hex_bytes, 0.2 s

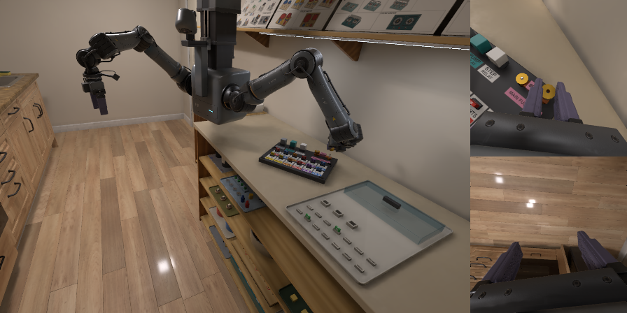R -579 339 1024, 0 100 0, 66 0 -75, 94. L 490 477 1029, 5 64 76, 100 0 -7, 23. Base. Camera 572, 2 47 88, 100 -5 0

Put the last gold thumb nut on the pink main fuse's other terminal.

8008008008008008000007CF7FB8448158017EAFFF800800800
